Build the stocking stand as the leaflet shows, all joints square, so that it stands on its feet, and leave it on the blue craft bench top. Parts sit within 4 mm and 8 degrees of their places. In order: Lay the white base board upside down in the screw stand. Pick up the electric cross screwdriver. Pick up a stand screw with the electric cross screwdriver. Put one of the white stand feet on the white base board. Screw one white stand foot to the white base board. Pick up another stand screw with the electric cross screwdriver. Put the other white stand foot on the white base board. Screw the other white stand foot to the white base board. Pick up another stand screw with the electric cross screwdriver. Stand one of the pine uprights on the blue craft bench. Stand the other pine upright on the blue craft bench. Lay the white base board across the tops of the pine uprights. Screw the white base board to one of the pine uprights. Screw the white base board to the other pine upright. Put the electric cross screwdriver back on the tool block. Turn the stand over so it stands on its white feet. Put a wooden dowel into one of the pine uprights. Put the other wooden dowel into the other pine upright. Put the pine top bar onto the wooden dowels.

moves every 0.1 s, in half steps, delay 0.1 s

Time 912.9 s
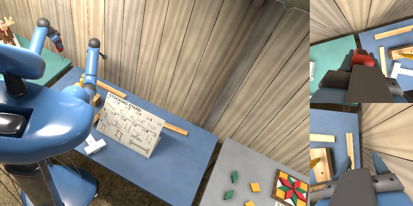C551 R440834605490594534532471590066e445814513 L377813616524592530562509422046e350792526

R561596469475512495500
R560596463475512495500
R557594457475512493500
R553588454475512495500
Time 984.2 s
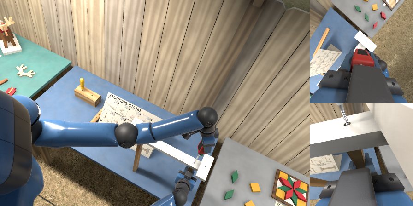C551 R597809394540542581590500456023e506780303 L597741390529596502505500400046e507717381

L497502497
L497500497
hold
L498498499
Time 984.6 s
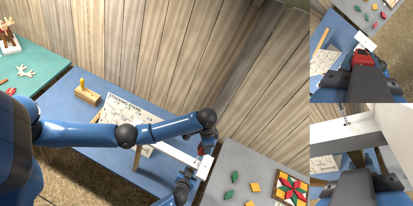C551 R597809394540542581590500456023e506780303 L596742389529596502505500400046e507718381

hold
hold
hold
L496498499
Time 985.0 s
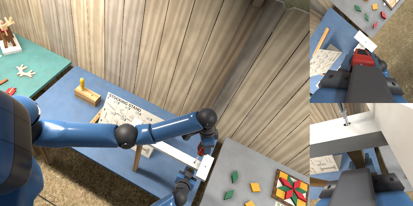C551 R597809394540542581590500456023e506780303 L597742389529596502505500400046e507718381

L496504499
L498510499
L498514499
L498518499
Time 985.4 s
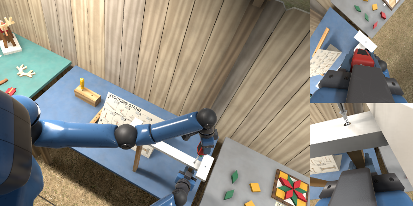C551 R596809394540542581590500456023e506780303 L596742389529596502505500400046e507719381

L498520499
L502522501
hold
L502524501
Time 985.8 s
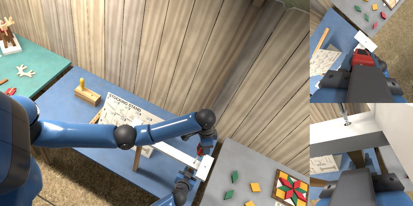C551 R596809394541542581590500455023e506780303 L596742389529596502505500400046e507719381

hold
hold
L502524501
L502524501
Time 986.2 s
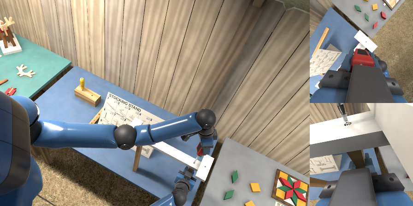C551 R596809394541542581589500455023e506780303 L596743389529596502505500400046e507719381

L502526501
hold
hold
hold
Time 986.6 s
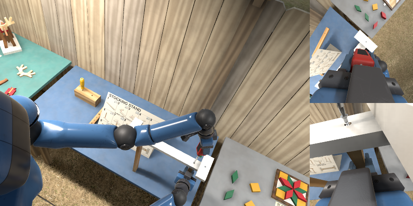C551 R596809394541542581589500455023e506780303 L596743389529596502506500400046e506720381

hold
hold
hold
L502522501
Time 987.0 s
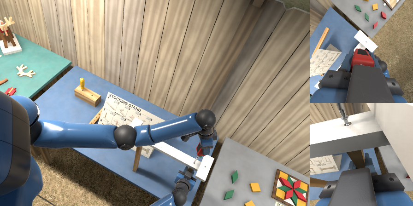C551 R596809394541542581589500455023e506780303 L596743389529596502506500400046e506720381

hold
L502524501
L502526501
L502530501
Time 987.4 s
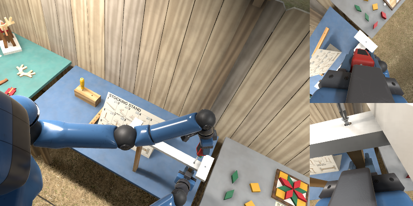C551 R596809394541542581589500455023e506780303 L596744389529596502506500400046e506720381

L502530501
L501532503
hold
L504532501
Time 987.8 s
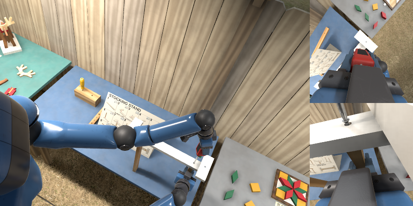C551 R596809394541542581589500455023e506780303 L596744389530596502506500400046e506721381

L504534501
hold
L504534501
L504534501
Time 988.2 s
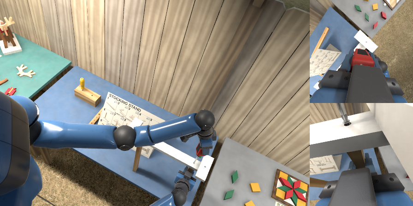C551 R596809394541542581589500455023e506780303 L596744389529596502506500400046e506721381

L504534501
L504534501
hold
L502534501
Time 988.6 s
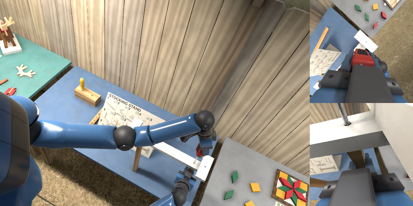C551 R596809394541542581589500455023e506780303 L596745389529596502506500400046e506721381

hold
L504534501
hold
hold
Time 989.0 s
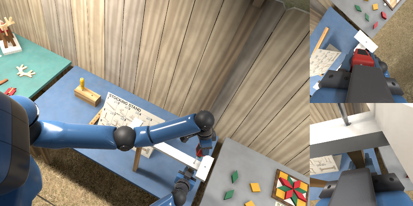C551 R596809394541542581589500455023e506780303 L596745389530595502507500400046e506721381

hold
L501534503
hold
L501536503
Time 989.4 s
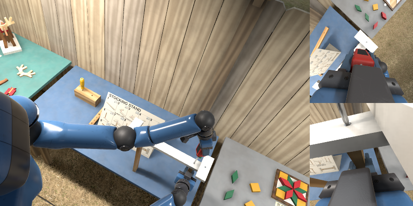C551 R596809394541542581589500455023e506780303 L596745389530595502507500400046e506722381

hold
hold
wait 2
L503534503
hold
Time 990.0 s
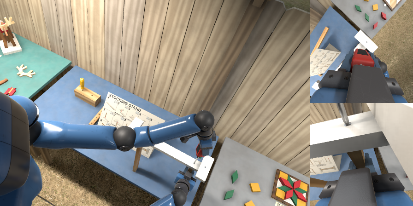C551 R596809394541542581589500454023e506780303 L596745389530595502507500400046e506722381

hold
hold
hold
L499510502
L498488499
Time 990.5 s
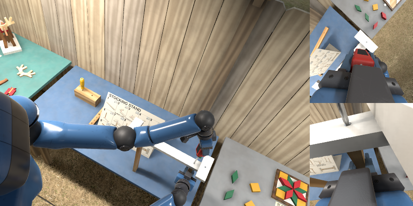C551 R596809394541542581589500455023e506780303 L596745389530596502506500400046e506722381

L498470499
L496460499
L494464498
L495476496
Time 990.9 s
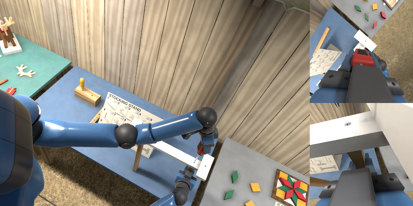C551 R596809395540543581590500456023e506780303 L596739389529596502505500400046e507717381

L499486497
hold
hold
hold
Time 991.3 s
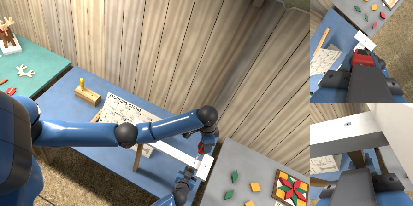C551 R596809394540542581590500456023e506780303 L596738389529596502505500400046e507715381

hold
hold
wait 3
L499498497
hold
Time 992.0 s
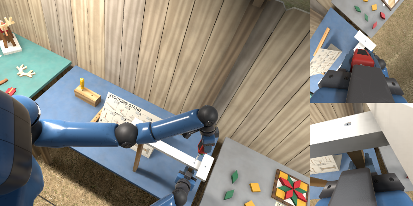C551 R597809394540542581590500456023e506780303 L596738389529596502505500400046e507715381

hold
hold
R498498499502500501526
hold
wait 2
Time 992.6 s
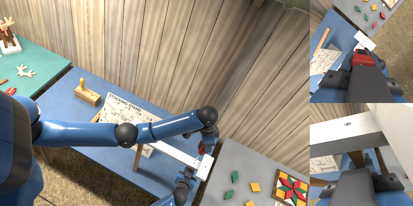C551 R597809394540542581590500456023e506780303 L596738389529596502505500400046e507715381

hold
R498500499500500500500
R497498495 L498488506
R493494489 L501470517499500496500
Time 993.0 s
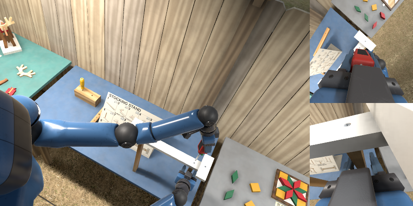C551 R597809394540542581590500456049e506780303 L596738389529596502505500400046e507715381

R487486477 L505468546501496490500
R479478461 L509486585504492482500
R473474449501502498500 L510522601506490481500
R469472443502506494500 L506562589511490485500
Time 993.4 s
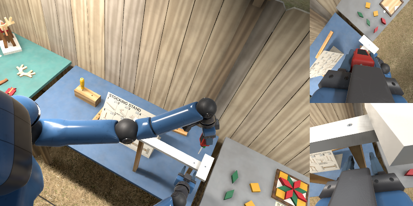C551 R593805387540542581590500455049e500786297 L598734402537593505509501400046e506718388

R466462438506510487500 L497590564512490489500
R464446431513516481500 L487606538510490495500
R465424435518520479500 L476606521507492498500
R471400448521518482500 L464600513501496498500
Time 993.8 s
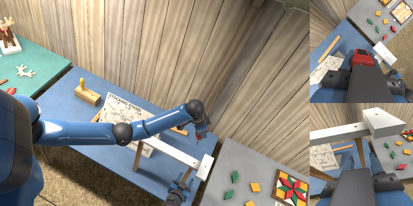C551 R586796374552532579584494447049e485794288 L597755415542590514517508402046e500739391

R483386469520512486500 L462574512495500496500
R494382487519506487500 L465540516491502495500
R507382504518502489500 L478514516491502497500
R518382515514500490500 L491502508
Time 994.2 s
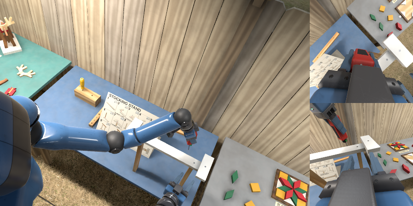C551 R583771367561515578579494439049e485795287 L589769418545589511517504402046e493752393

R531388521511496487500
R540394526508492484500
R547402529503492480500
R550410532499494477500 L499496497501500498500
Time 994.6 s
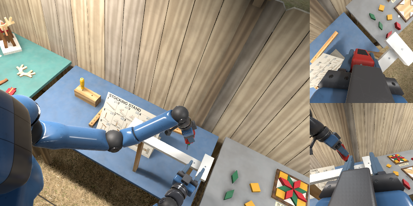C551 R591747373559503581581489442049e499787294 L589769419545589510517502401046e494752393

R545430530497496478500
R531454521497498484500
R517476512499500491500
R506490502499500496500
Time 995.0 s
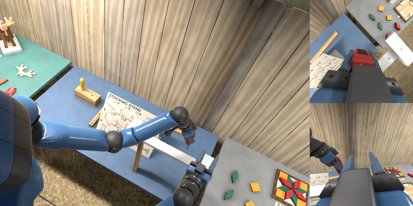C551 R600734379556496582580477444049e508780299 L589769419545589510517502401046e493752393

hold
hold
R498500499
B499502502
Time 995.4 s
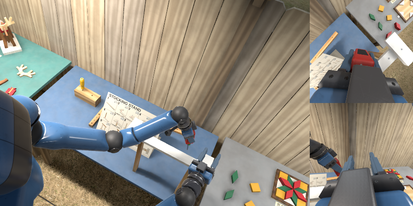C551 R600733379556496583580476444049e508780299 L589769418545589510517502401046e493752393

L497498501 B499508504
B498517508
B498526511
B496534515
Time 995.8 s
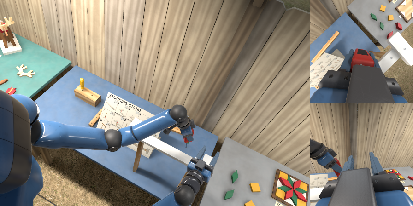C551 R598733385555495583581476446049e505780307 L586769424545589511518503402046e488752401

B495541519
B494546522
B494551523
B494554524
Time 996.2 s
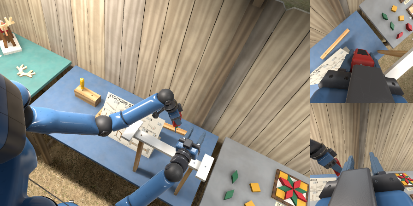C551 R583733413550496587584476451049e495780330 L568770452544589513524502403046e472753423

B494556525
B493557527
B493557527
B493555525
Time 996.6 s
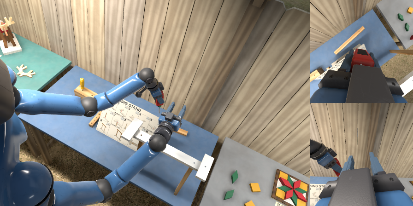C551 R561733448543496590587476458049e481780358 L544770485543589517532502405046e450753448

B494552524
B494548522
B495542520
B496535516
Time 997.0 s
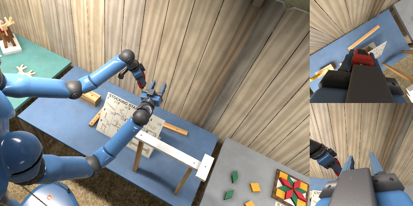C551 R539733478536496593590476464049e467780381 L519770514542589520539502408046e430753469

B497528513
B498521510
B499512506
hold
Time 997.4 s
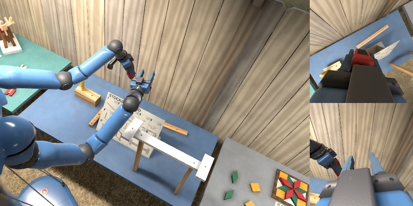C551 R527733492533496594591476467049e460780391 L506769528541588521542502409046e420753478

hold
hold
hold
hold
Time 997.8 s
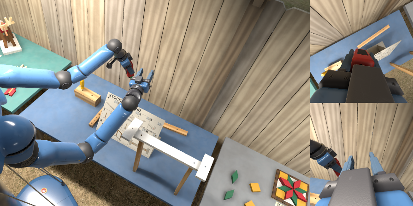C551 R528733491533496594591476467049e460780390 L507769527541589522542503409046e420753477

hold
hold
hold
hold
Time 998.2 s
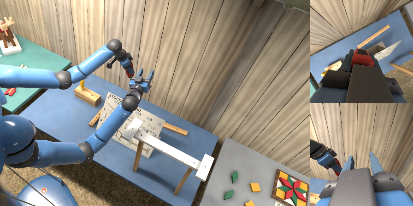C551 R527733492532496595591476468049e460780391 L506769528541589521542502409046e420753478

hold
L493512496499498502500
L483534496497498505500
L466564501493494510500
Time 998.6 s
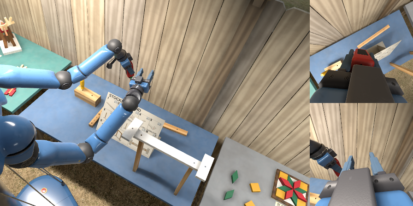C551 R528733492533496594591476467049e460780391 L505772527540589521543502410046e419754477

L449586507493490514500
L438592523497486515500
L430586540504482515500
L425578551508482513500
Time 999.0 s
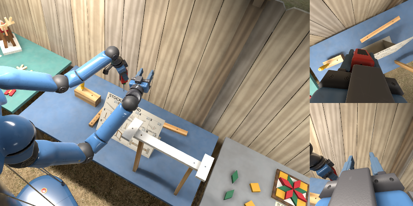C551 R527733492532496595591476468049e460780391 L494791531529593521550504414046e413763477

L424572552509486508500
L425578536
L430590511497500501500
L436594484488502499500
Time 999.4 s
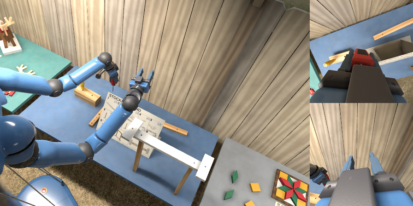C551 R527733492532496594591476468049e460780391 L477809540522594527557510418046e401774476

L446590469484504499500
L463580465487504498500
L477564473491504499500
L490548486496502499500
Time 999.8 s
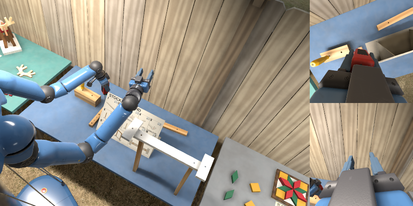C551 R527733492532496594591476468049e460780391 L467829534524596517555501416046e393782472

L496538495
L501526498
L501516498
hold
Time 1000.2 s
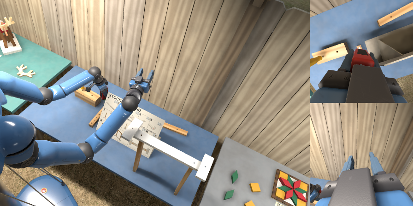C551 R527733492532496594591476467049e460780391 L467837533524596516554500416046e392782471

L498498499
hold
hold
hold
hold
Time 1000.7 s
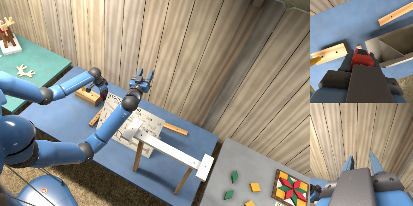C551 R527733492532496594591476467049e460780391 L467838533524596516554500416046e392782471

hold
L501496498
hold
L500496500
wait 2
L498498499
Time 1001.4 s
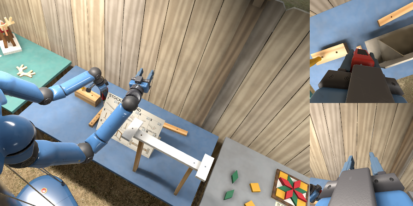C551 R527733492532496594591476467049e460780391 L467837533524596516554500416046e392782471

L498500499
L497506501
L496508502
L496510502
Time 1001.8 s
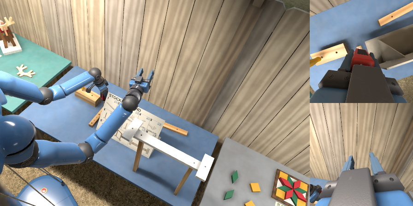C551 R527733492532496594591476467049e460780391 L467839534524596516554500416046e392782472

L497510501
L500508500
L500508500
L498508499
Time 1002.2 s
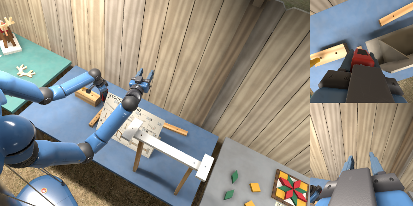C551 R527733492532496594591476467049e460780391 L467841534524596516554500416046e393782472

L497510498
L498510499498500499500
hold
L498506499
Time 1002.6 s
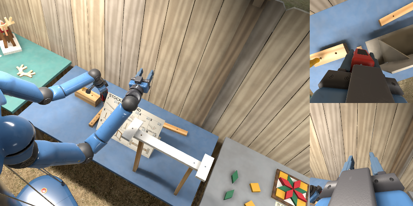C551 R527733492532496594591476467049e460780391 L467841534525596516554500416046e392782472

L499506497500500500500
hold
L498506499
L498500499
